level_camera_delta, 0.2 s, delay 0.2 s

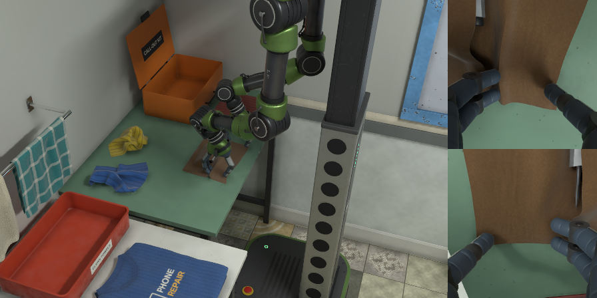R 66 1378 1868, -7 100 2, -94 -7 34, 62, tips 0 -40 145, 12 39 147, -12 39 147. L -13 1378 1677, -6 100 3, 94 7 -34, 48, tips 0 33 145, 12 -32 147, -12 -32 147. Base. Camera 1401, 1 60 80, 100 -1 0

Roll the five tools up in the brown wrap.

R500507500499500497500t500500500i500500500m500500500 L499507501499500498501t500500500i500500500m500500500 B500500500
